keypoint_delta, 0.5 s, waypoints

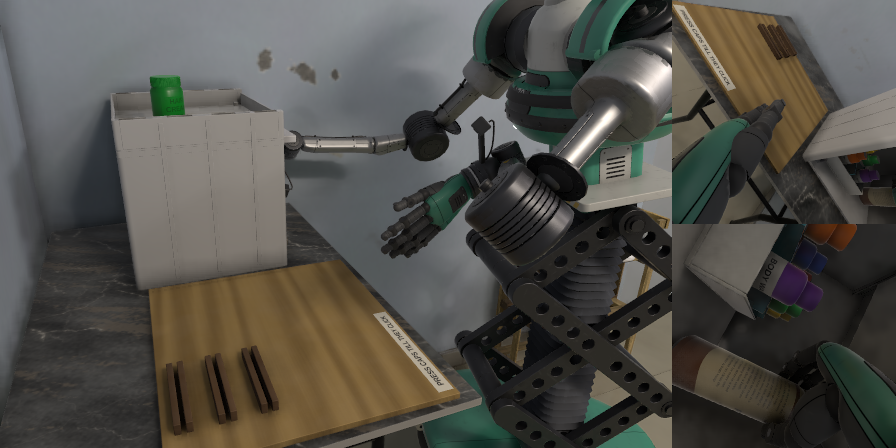R -315 304 1113, -94 17 28, -30 -7 -95, 48, tips 15 12 125, 21 74 126, 4 75 125, -13 74 122, -28 76 109. L 107 310 894, -84 24 49, 36 -44 82, 30, tips 56 -104 75, 27 -144 97, 4 -153 102, -17 -144 98, -40 -123 85. Base. Camera 1146, 0 37 93, 100 -1 0

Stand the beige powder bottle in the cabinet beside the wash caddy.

R500502500504501514496500488t500493500i500510500m500510500r500511500l500511500 L500500500498502497501498504t500500500i500500500m500500500r500500501l500501501 B500500500
